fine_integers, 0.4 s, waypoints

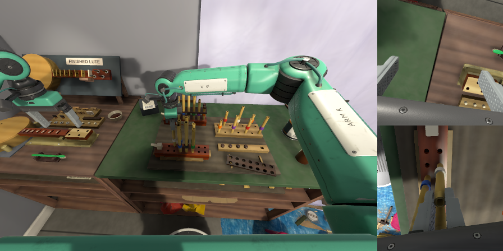R 558 72 1111, 0 0 -100, 99 12 0, 14. L 481 467 1200, 0 0 -100, 0 100 0, 110. Base. Camera 137 2 1523, 72 -1 -70, -1 -100 0
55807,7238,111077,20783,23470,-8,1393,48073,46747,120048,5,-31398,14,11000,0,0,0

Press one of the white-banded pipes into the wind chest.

55827,7285,108933,20797,23486,-41,0,48027,46748,120068,6,-31407,-1,11000,-2,-1,5
